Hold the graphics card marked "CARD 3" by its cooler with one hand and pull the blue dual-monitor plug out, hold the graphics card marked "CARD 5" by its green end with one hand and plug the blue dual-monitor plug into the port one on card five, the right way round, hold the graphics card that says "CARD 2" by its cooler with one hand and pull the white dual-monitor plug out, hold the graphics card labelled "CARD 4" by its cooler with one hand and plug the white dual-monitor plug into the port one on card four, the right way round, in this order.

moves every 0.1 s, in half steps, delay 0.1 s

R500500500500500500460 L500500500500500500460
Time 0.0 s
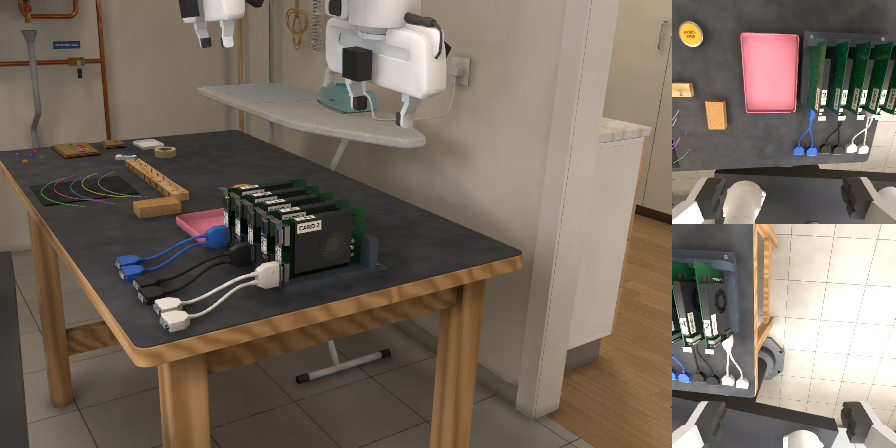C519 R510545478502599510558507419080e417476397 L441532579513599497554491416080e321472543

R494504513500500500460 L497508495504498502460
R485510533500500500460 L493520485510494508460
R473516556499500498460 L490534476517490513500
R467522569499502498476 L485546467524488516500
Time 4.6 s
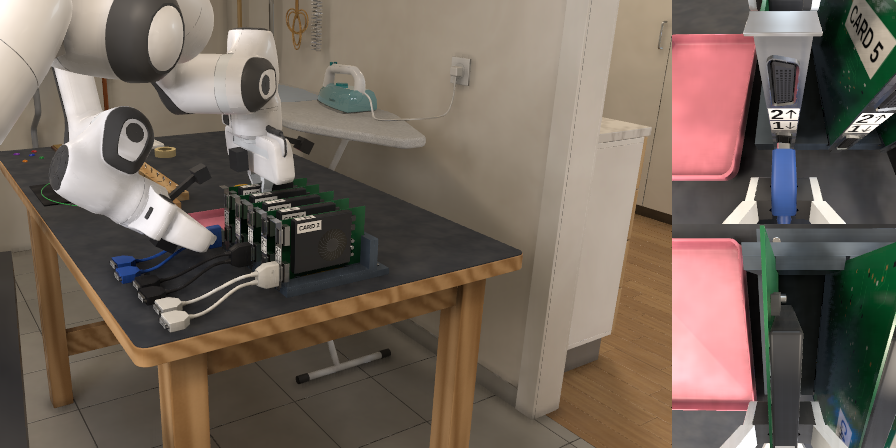C519 R464596559506600505553501415016e426515446 L439613544571555544552501415014e359481549

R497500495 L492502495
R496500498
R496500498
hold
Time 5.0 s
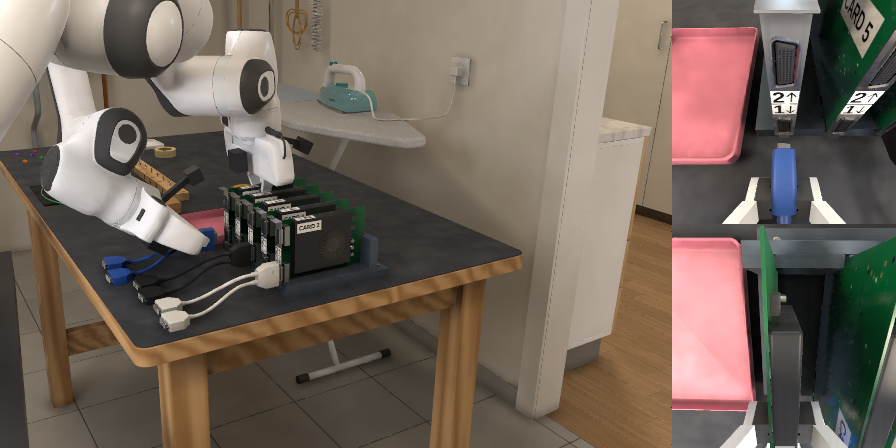C519 R463597559506600506553502415016e426514445 L438613544571555544552501415014e359480549

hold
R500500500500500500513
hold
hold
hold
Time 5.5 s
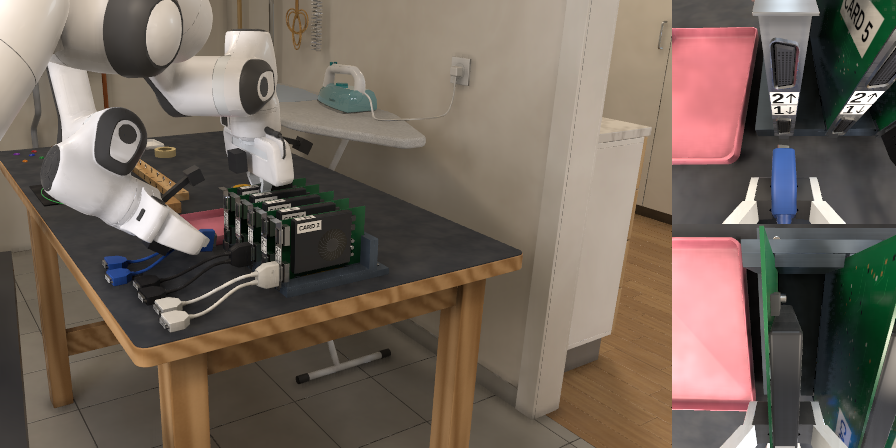C519 R463597559506600506553502415019e426513445 L438613544571555544552501415014e359480549

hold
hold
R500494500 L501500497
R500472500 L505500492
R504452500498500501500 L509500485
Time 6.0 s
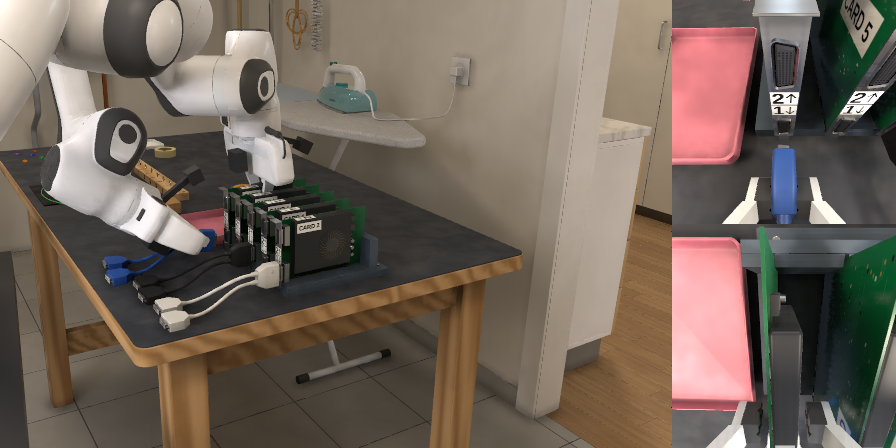C519 R463596559506600506553502415029e426513445 L439613543571555544552501415014e359481549

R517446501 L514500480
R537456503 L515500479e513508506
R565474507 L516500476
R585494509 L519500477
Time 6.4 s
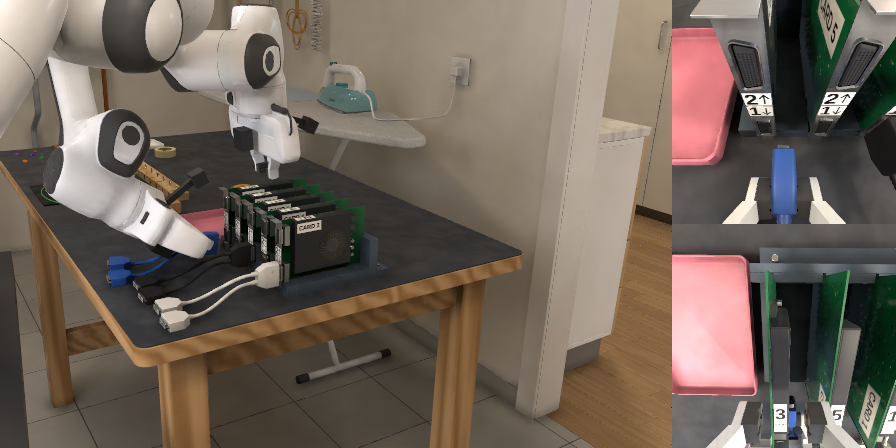C519 R469585559506600505553501415029e428515445 L442613539570555545553502415014e362482550

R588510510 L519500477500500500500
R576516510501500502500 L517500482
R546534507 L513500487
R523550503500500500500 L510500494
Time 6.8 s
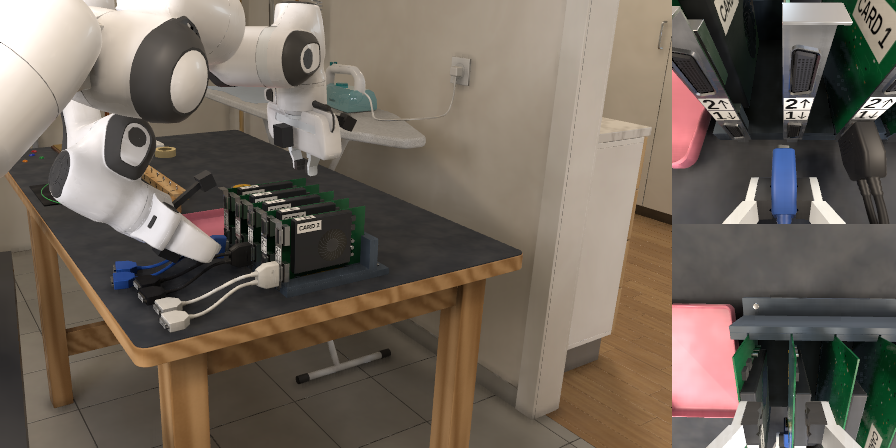C519 R486587561505600506553502415029e434531449 L445613535570555545553502415014e365484550

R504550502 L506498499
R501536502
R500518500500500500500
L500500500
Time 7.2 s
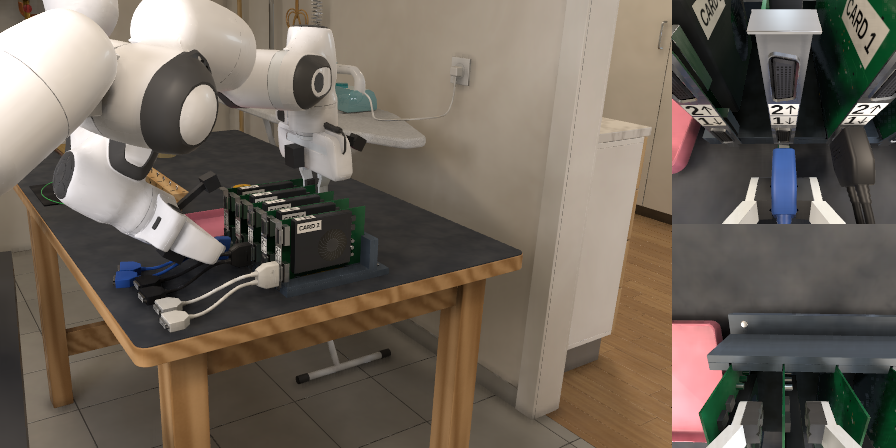C519 R488596561505600505553502415029e435535450 L447613534570555544553502415014e365484550

hold
hold
R500500500500500500471
hold
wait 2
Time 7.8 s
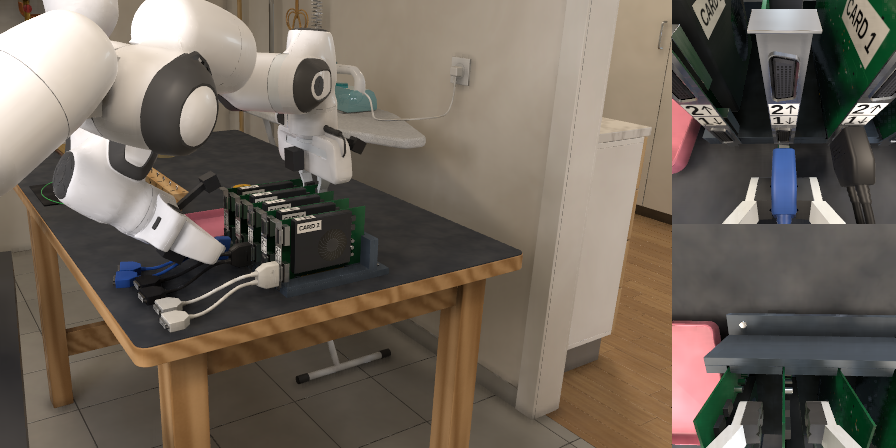C519 R488596561504600505553502415019e435535450 L447613534570555545553502415014e365484550

hold
hold
L501500502
L507500503
L510500505
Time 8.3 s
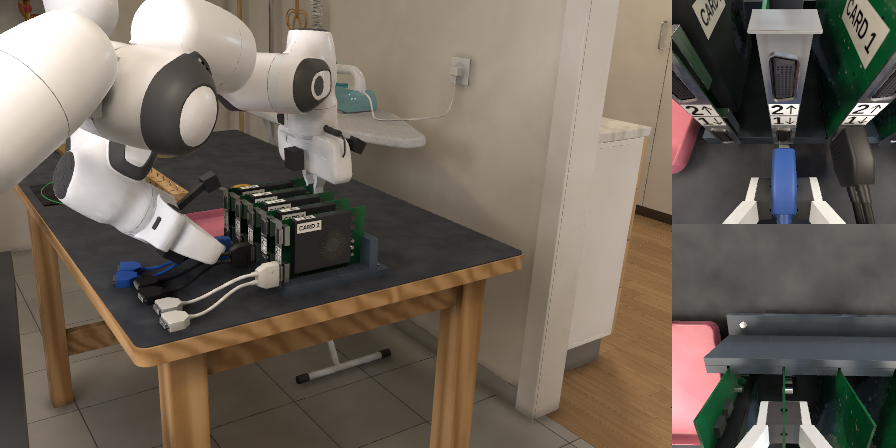C519 R488596561504600505553502415001e435535450 L447613534570555544553502415014e365484550

L511500507
L510500505
L510500505
L511500507502500499500
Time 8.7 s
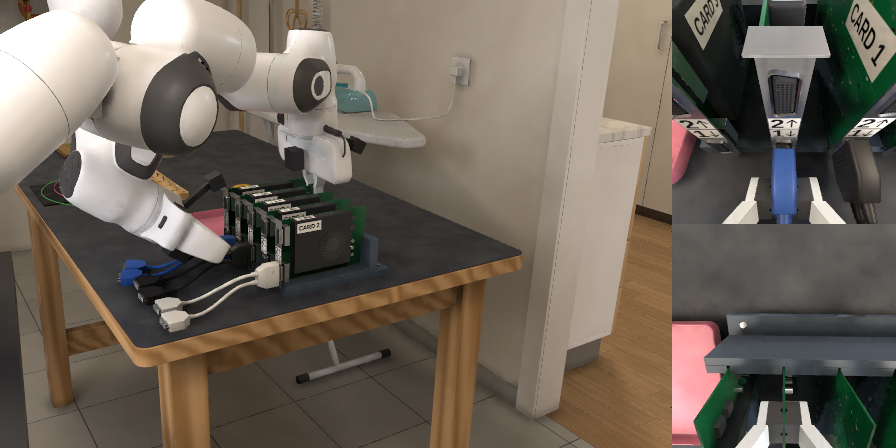C519 R488596561505600505553502415001e435535450 L449613535570556545553502415014e366484551

hold
hold
hold
L501500502
L493500497
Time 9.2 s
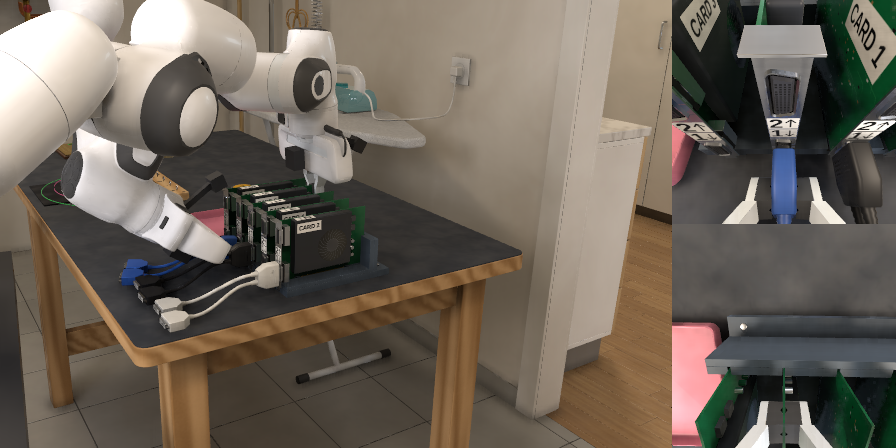C519 R488596562505600505553502415001e435535450 L449613536570555545553502415014e366485551

L485500491
L481500488
L488500491
hold
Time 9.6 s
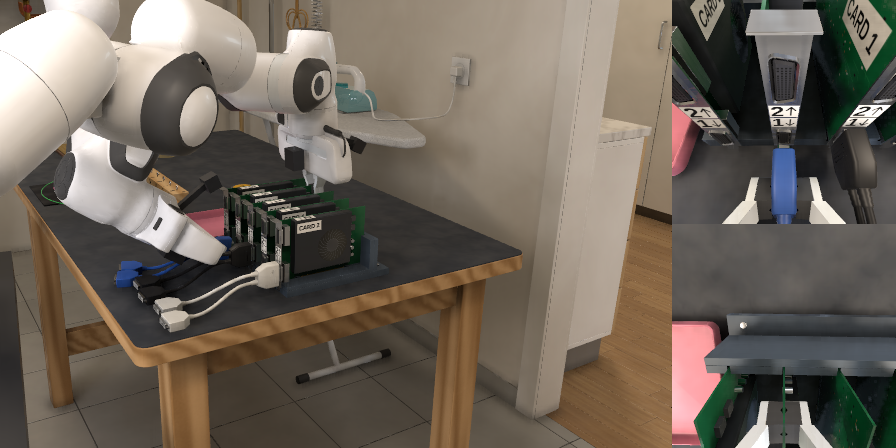C519 R488596561505600505553502415001e435535450 L446613534571555545552502415014e365484549

L500500500
hold
L501500502
L508500505
L515500509
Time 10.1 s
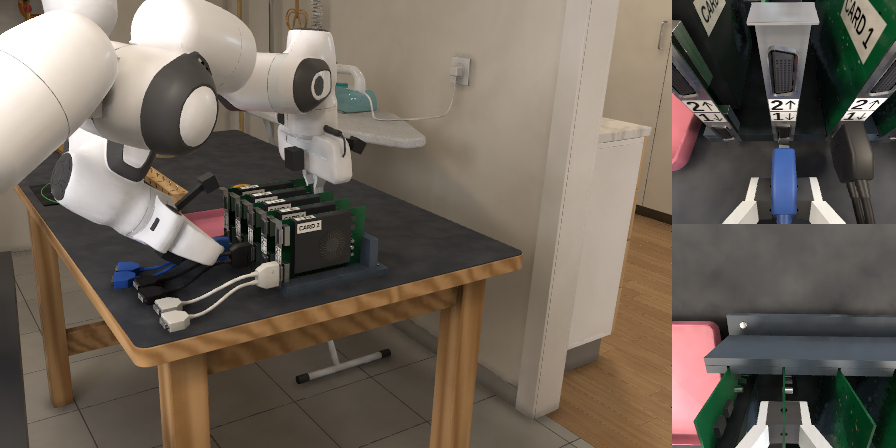C519 R488596561505600505553502415001e435535450 L446613534570555545553502415014e365484550

L515500509
L511500507
L510500505
L511498507
